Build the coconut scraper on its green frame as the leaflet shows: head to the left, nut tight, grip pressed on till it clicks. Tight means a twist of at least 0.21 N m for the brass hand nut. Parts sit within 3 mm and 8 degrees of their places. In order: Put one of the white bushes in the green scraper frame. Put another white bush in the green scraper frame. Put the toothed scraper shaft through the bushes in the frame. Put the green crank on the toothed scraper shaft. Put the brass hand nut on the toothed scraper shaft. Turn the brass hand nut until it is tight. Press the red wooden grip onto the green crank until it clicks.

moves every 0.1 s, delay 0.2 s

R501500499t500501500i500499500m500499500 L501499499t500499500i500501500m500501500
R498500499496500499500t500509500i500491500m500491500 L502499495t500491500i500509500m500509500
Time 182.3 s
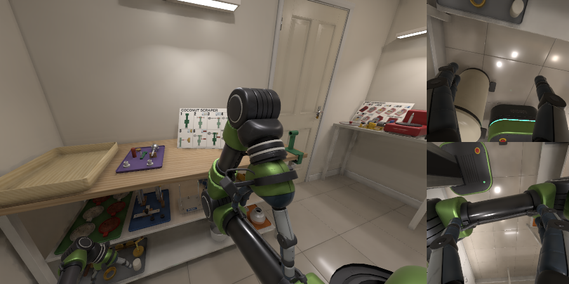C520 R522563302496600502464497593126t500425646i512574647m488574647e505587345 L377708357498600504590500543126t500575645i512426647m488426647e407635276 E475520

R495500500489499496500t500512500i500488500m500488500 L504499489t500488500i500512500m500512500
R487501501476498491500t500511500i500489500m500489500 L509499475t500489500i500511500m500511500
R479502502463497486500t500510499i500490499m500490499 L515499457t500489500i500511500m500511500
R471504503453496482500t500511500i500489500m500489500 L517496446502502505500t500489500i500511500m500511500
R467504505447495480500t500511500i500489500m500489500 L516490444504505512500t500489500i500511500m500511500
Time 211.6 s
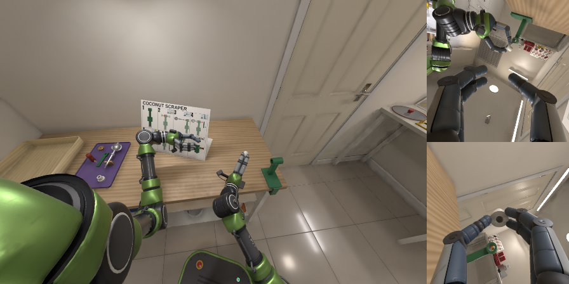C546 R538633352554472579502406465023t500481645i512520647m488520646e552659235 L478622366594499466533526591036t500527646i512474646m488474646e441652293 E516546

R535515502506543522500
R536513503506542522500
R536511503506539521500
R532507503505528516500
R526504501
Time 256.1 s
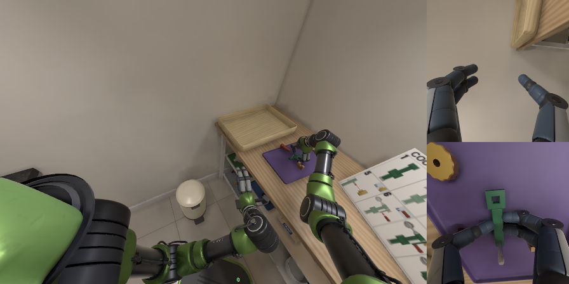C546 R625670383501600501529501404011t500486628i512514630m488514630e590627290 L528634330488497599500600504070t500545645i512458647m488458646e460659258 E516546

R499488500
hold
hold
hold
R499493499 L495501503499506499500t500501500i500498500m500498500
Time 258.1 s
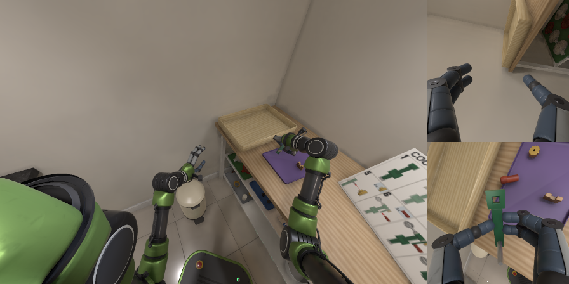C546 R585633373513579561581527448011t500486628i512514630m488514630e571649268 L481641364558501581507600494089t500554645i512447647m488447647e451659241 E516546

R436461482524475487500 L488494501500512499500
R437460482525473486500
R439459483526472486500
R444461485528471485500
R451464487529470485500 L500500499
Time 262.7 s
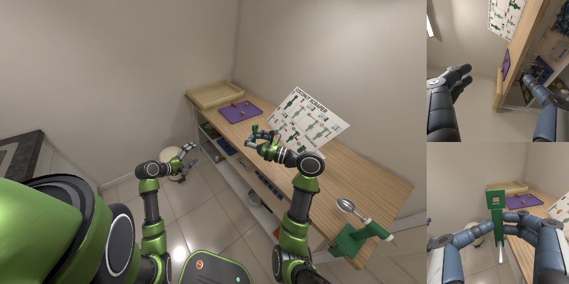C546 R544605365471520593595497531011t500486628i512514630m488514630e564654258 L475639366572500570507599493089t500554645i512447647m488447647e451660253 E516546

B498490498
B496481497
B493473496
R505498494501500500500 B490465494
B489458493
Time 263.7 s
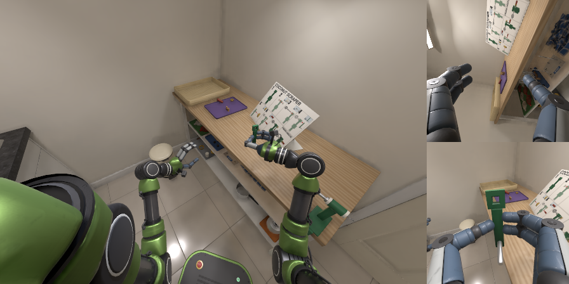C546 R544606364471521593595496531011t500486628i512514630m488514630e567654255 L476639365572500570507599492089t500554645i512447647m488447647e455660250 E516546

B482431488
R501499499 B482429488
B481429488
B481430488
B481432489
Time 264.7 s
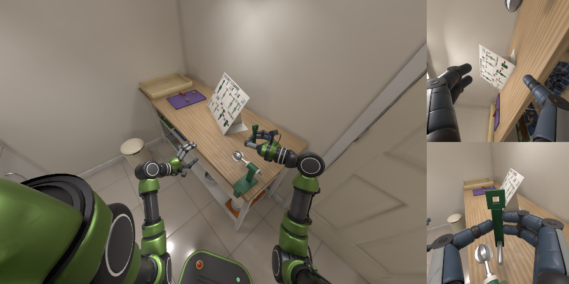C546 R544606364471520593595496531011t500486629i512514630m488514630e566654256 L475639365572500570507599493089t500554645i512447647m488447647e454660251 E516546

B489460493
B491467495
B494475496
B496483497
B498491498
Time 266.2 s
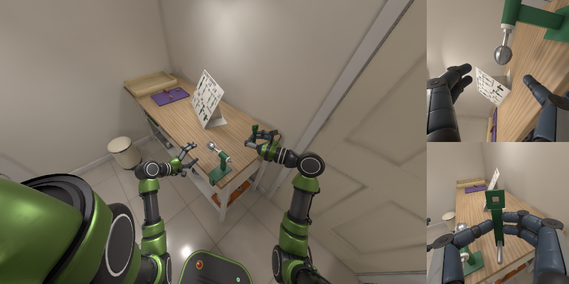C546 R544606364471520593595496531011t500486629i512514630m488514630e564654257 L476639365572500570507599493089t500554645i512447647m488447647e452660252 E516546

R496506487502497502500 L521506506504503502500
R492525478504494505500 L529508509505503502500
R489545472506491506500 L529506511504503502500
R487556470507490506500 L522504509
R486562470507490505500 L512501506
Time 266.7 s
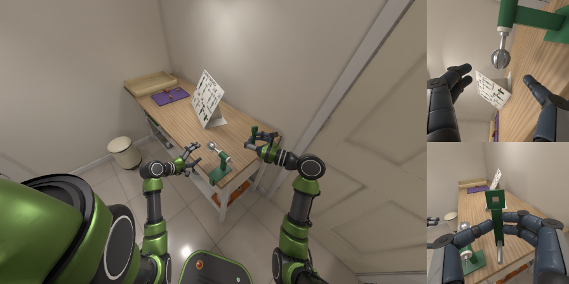C546 R542609360467518593594498534011t500486629i512514630m488514630e562657249 L482641368574498568505600497089t500554645i512447647m488447647e451660252 E516546

R484564472506489505500 L505500503501500501500
R481565474506488504500
R478563478506486503500
R473558487506484501500
R470550496506483500500
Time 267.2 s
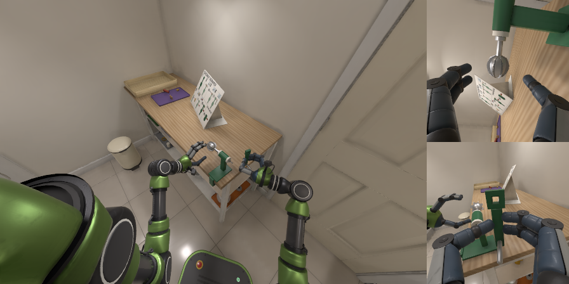C546 R536634349452507588588501548011t500486629i512514630m488514630e558660229 L486642370574498567504600499089t500554645i512447647m488447647e451660254 E516546

R473533504504487500500
R480518508502492500500
R488506506t500509495i500493497
L500499498
hold
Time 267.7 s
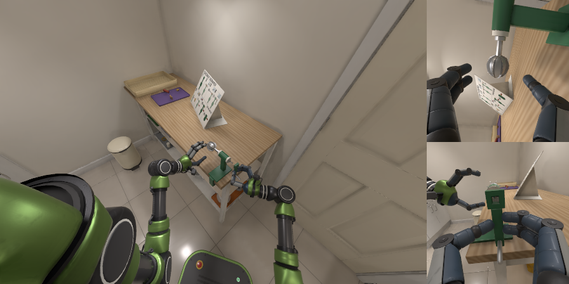C546 R525650348437501578578498563011t500486629i512514630m488514630e558660232 L486642370574498567503600499089t500554645i512447647m488447647e451660254 E516546

hold
hold
L509500506501500500500t500495500i500504500m500504500
L516500513502500501500t500494500i500505500m500505500
L521500517t500494500m500505500
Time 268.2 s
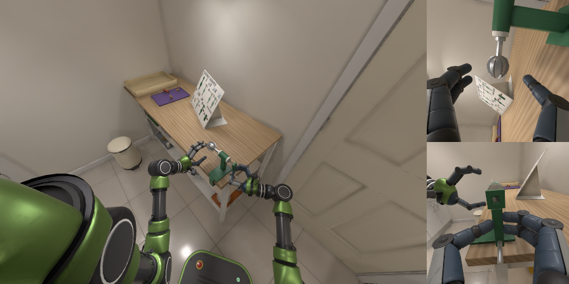C546 R524650349437501578577498563011t500486629i512514630m488514630e558660232 L488642371574498567504600499085t500551645i512449647m488449647e451660254 E516546

L520499517502500501500t500494500i500505500m500505500
L518499515t500494500i500505500m500505500
L515498513t500494500i500505500m500505500
L510498509t500495500i500505500m500505500
Lt500495500i500505500m500505500
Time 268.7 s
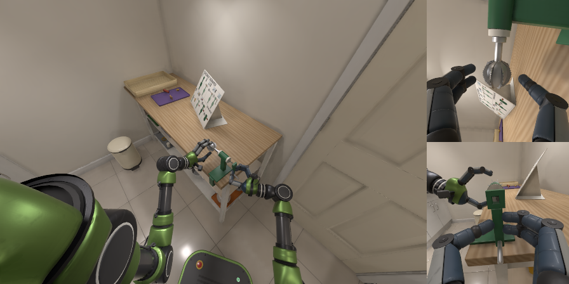C546 R524650349437501578578498563011t500486629i512514630m488514630e558660232 L495642377575497567502600501071t500543645i512455647m488456647e451660260 E516546

L502499501t500495500i500505500m500505500
Lt500495500i500505500m500505500
Lt500495500i500505500m500505500
Lt500495500i500505500m500505500
Lt500495500i500505500m500505500
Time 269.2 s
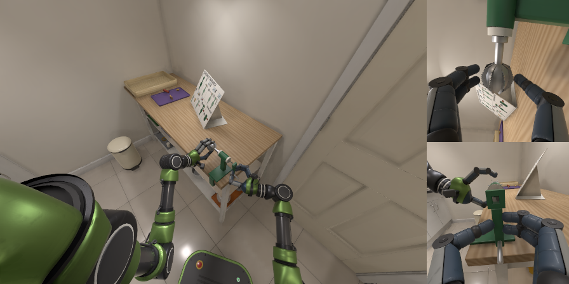C546 R524650349437501578577498563011t500486629i512514630m488514630e558660232 L496642379575497567502600501056t500536645i512462647m488462647e451660262 E516546

Lt500495500i500505500m500505500
Lt500495500i500505500m500505500
Lt500501500i500505500m500505500
Li500500499m500505500
Lt500495499i500504499m500503499
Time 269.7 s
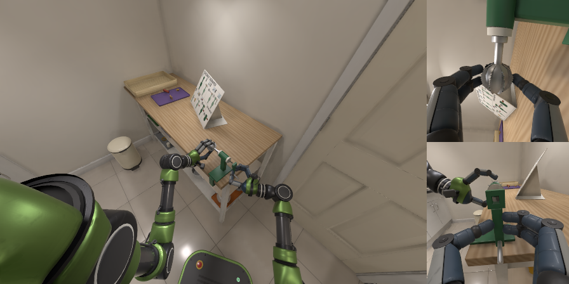C546 R524650349437501578577498563011t500486629i512514630m488514630e558660232 L496642379575497567502600501047t500532645i512468647m488469647e451660262 E516546

Lt500483496i500511498m500509498
Lt500474492i500518496m500516496
L500498498500500501500t500473491i500520495m500519495
L501496497499500502500i500521494m500520494
L501495497
hold
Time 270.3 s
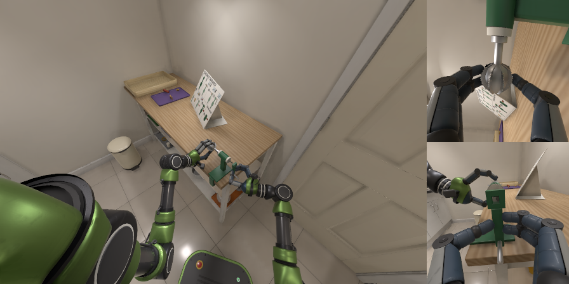C546 R524650349437501578577498563011t500486629i512514630m488514630e558660232 L496642378574498567501600501043t500529645i512469646m488470646e451660262 E516546

Li500521495
hold
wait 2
R500498501500498499500
R499498503499497498500
R497498505499497498500
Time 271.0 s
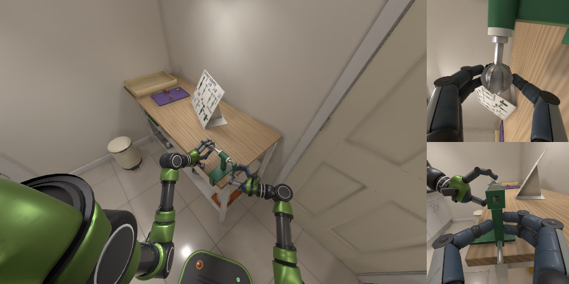C546 R524650349437501577577498563011t500486629i512514630m488514630e558660232 L496641378575500567500600500043t500529645i512469646m488470646e451660262 E516546

R495499506
R493498507
R492499507
R493499506
R495499505
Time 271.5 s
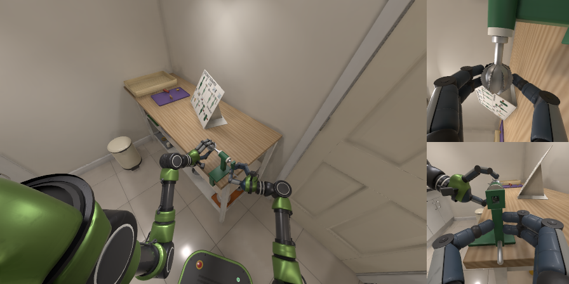C546 R522650352435503576575497566011t500486629i512514630m488514630e559659236 L496641378575500567500600500043t500529645i512469646m488470646e451660262 E516546

R496499504
R496499504
R496499504
R496499503
hold
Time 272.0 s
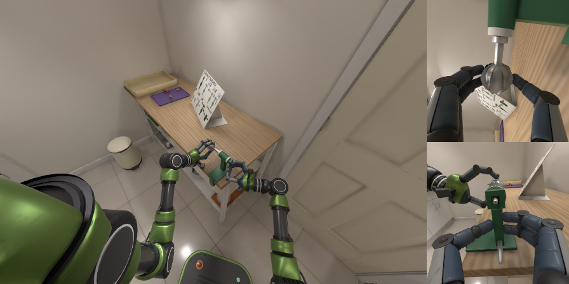C546 R520650354435503576575497566011t500486629i512514630m488514630e559659238 L496641378575500567500600500043t500529645i512469646m488470646e451660262 E516546

R499500500
hold
hold
R500499499
hold
Rt500506499i500495499m500495500
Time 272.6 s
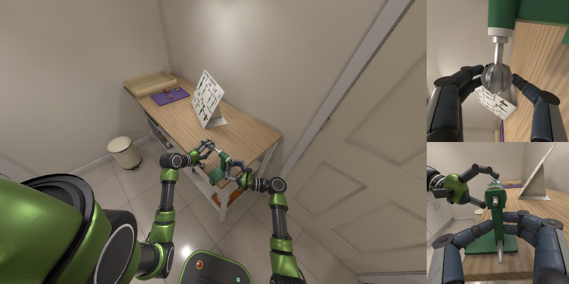C546 R519650355435503576575497566011t500486629i512514630m488514630e559659239 L496641378575500567500600500043t500529645i512469646m488470646e451660262 E516546

Rt500492511i500508510m500508510
Rt500467519i500533519m500533518
Rt500448516i500547517m500546516
Rt500451506i500546506m500546506
Ri500528499
Ri500514497m500515497
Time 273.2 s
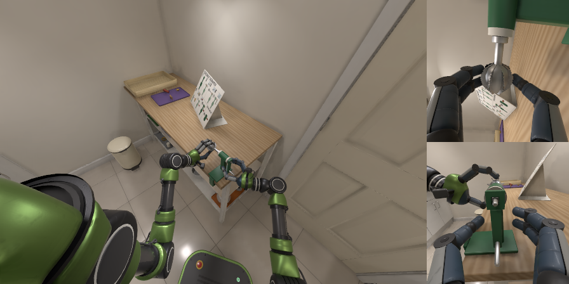C546 R519650355435503576576497565086t500448649i512551650m488550650e559659239 L496641378575500567500600500043t500529645i512469646m488470646e451660262 E516546

Rt500493498i500508498m500509498
Rt500496499i500505499
hold
R503499496t500509500i500491500m500491500 Lt500487497i500511498m500510498
R506499492t500512500i500488500m500488500 L501498498501500500500t500499500i500501500m500501500
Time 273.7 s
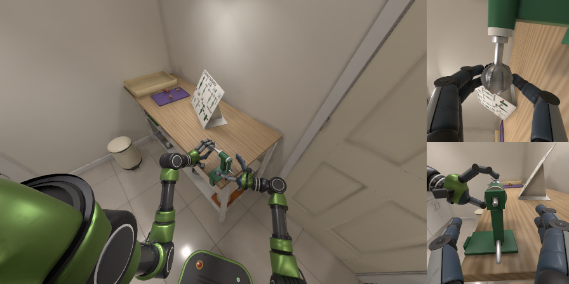C546 R519650355435503576576497566126t500425645i512573647m488574647e559659239 L496641378575500567500600500043t500529645i512469646m488470646e451660262 E516546

R515499482t500511500i500489500m500489500 Lt500501500i500499500m500499500
R526499469t500511499i500490499m500490499 L501499498500500500500t500502500i500497500m500497500
R533496454501501498500t500511500i500489500m500489500 L498499496499500499500t500503500i500496500m500496500
R534492441502503495500t500511500i500489500m500489500 L493499492t500507500i500492500m500492500
R528487434503506492500t500512500i500488500m500488500 L480498483t500512500i500491500m500490500
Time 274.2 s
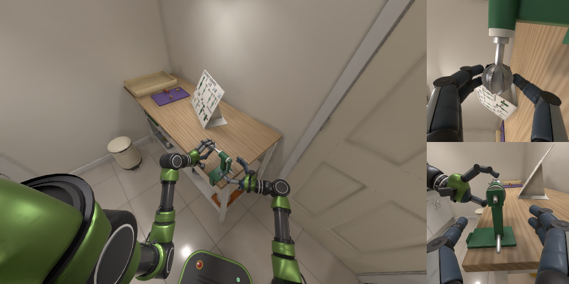C546 R525650349435504576576497565100t500441646i512558647m488558647e558660232 L496641378575499567500600501048t500533645i512467646m488468647e451660262 E516546

R522483431504508489500t500512500i500489500m500489500 L464497472t500512500
R514483440504509488500t500512500i500489500m500489500 L449491467t500506500m500495500
R509487456504508489500t500503500i500498500m500498500 L438482472t500501500i500498500
R504492474503506492500t500508499i500493499m500493499 L442478481
R502496488502504495500t500501500i500499500m500499500 L456481490
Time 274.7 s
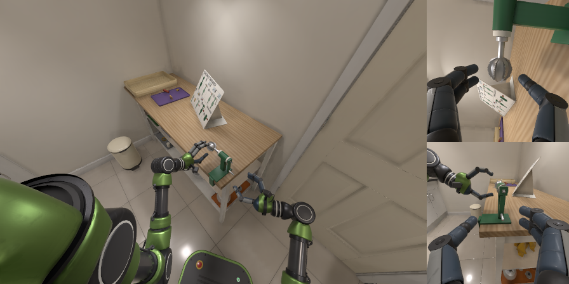C546 R535645325443508581580485558067t500458646i512541647m488542647e550658210 L484640370574499567501600500070t500546645i512458646m488458647e451660255 E516546

Rt500508499i500494499m500494499 L473487495t500499500
Rt500499500i500499500m500499500 L487493498500501500500
Rt500499500
hold
hold
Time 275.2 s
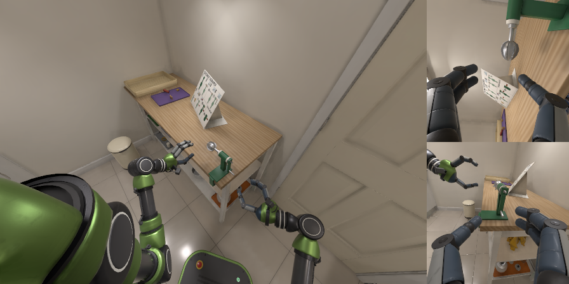C546 R536644320447509584582479554059t500462645i512537646m488538646e548657206 L470634366575499566501600500070t500544645i512458647m488458647e450660258 E516546

hold
L500499499 B500502501
B502508503
B504516506
B506526510
B507534514
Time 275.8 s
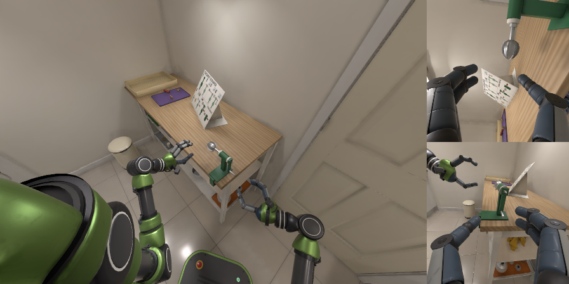C546 R536644321447509584582479554060t500461645i512538646m488538646e546657207 L470633367575499566501600500070t500544645i512458647m488458647e448660259 E516546

B509542517
B510549520
B511556523
B512561525
B513565527
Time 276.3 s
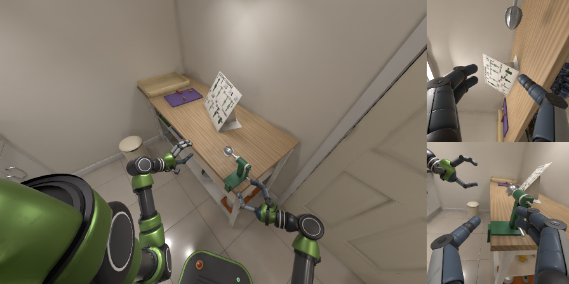C546 R536644321447509584582479554060t500461645i512538646m488538646e545657208 L470634366575499566501600500070t500544645i512458647m488458647e446660259 E516546

B514568528
B514570529
B515571529
B515571529
B514570528
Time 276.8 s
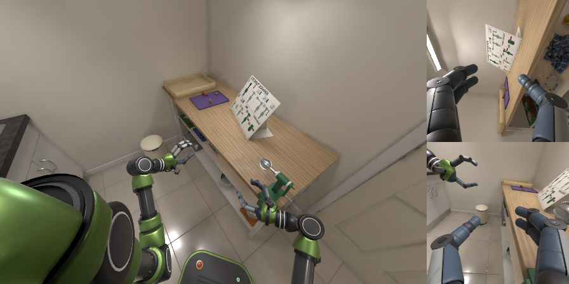C546 R536644320447509584582479554060t500461645i512538646m488538646e545657208 L470634366575499566501600500070t500544645i512458647m488458647e446660259 E516546

B513567527
B513563526
B512558524
B511553522
B509546519
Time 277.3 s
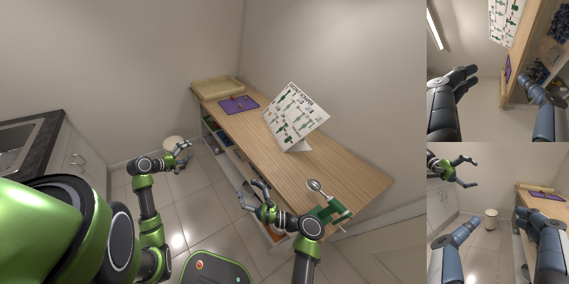C546 R536644320447510584582478554060t500461645i512538646m488538646e549657205 L470634366575499566501600500070t500544645i512458647m488458647e451660258 E516546

B508539516
B507531512
B505522509
B503513506
hold
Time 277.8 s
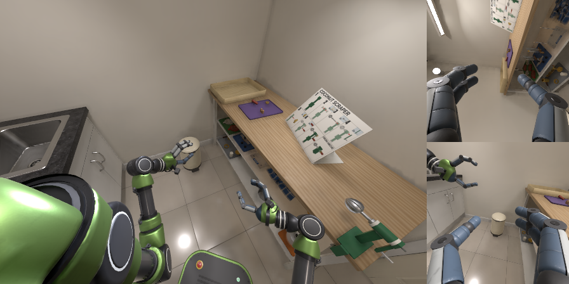C546 R537644320447510584582478554060t500461645i512538646m488538646e549657205 L471634366575499566501600500070t500544645i512458647m488458647e451660258 E516546

B505501502
B512501504
B520504507
B528506510
B535507513
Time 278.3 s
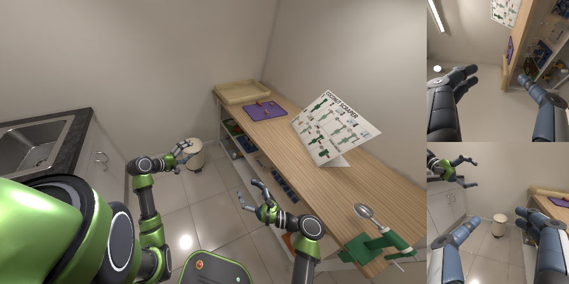C546 R536643321447509584582478554060t500461645i512538646m488538646e548657209 L470633367575499566501600500070t500544645i512458647m488458647e450660261 E516546

B542508515
B547509517
B553510519
L500500500 B557511522
B562512523
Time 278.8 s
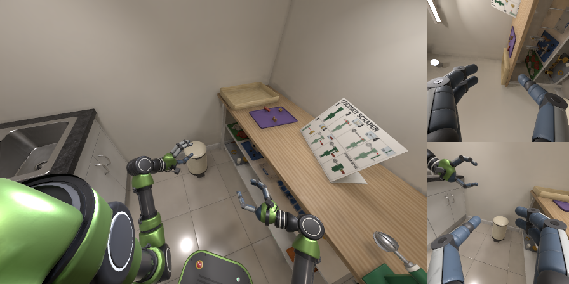C546 R536644321447509584582479554060t500461645i512538646m488538646e549657210 L470633366575499566501600500070t500544645i512458647m488458647e450660261 E516546

B565513524
B568514525
B569514526
B570514526
B569514526
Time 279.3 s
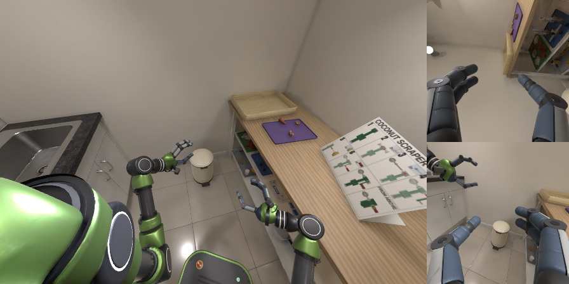C546 R536644321447509584582479554060t500461645i512538646m488538646e549657210 L470634366575499566501600500070t500544645i512458647m488458647e450660262 E516546

B568514525
B567513525
B564513524
B561512523
B556511521
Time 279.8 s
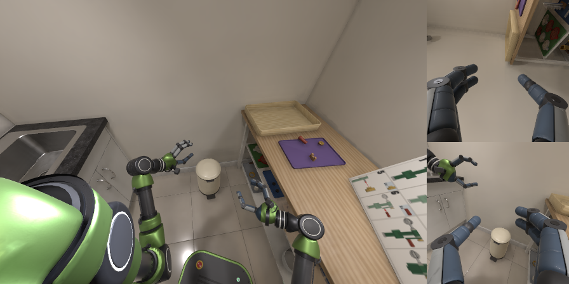C546 R536644320447509584582479554060t500461645i512538646m488538646e549657209 L470634366575499566501600500070t500544645i512458647m488458647e450660261 E516546

B551510519
B545509516
B539507514
B532506512
B525505510
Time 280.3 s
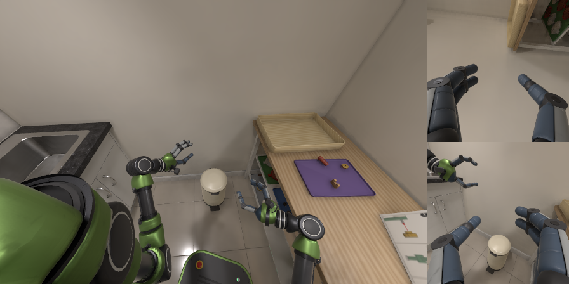C546 R536644320447509584582479554060t500461645i512538646m488538646e549657207 L470634366575499566501600500070t500544645i512458647m488458647e450660259 E516546

B518503507
B510501504
hold
hold
hold
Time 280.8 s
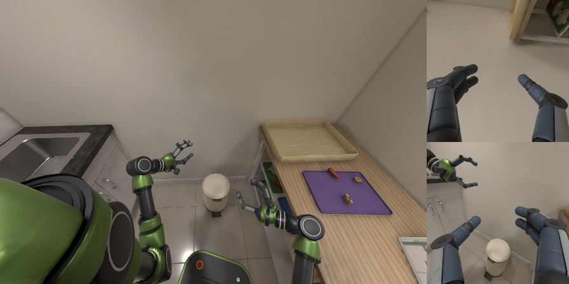C546 R536644320447510584582479554060t500461645i512538646m488538646e548657204 L470634365575499566501600500070t500544645i512458647m488458647e450660257 E516546

hold
hold
hold
hold
hold
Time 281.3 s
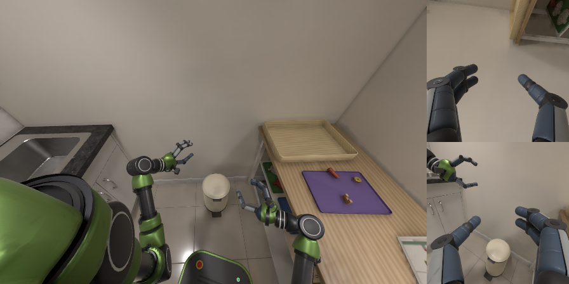C546 R536644320447509584582479554060t500461645i512538646m488538646e548657206 L470634366575499566501600500070t500544645i512458647m488458647e450660258 E516546

R500500500507497497500
R499501503515494494500
R499503510525490489500
R498504519532488484500
R501505528535487479500
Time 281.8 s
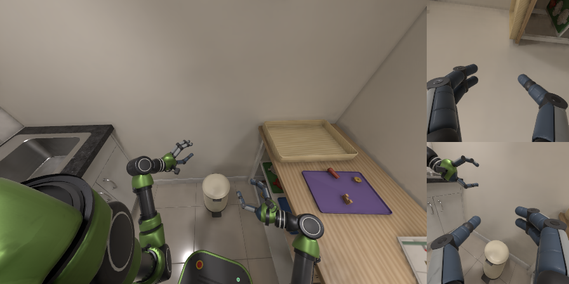C546 R536644321444504583579471554060t500461645i512538646m488538646e549658208 L470634366575499566501600500070t500544645i512458647m488458647e450660258 E516546

R505505535536487475500
R514505541534489472500
R524505543533491469500
R538504543530493466500
R550503541527494463500
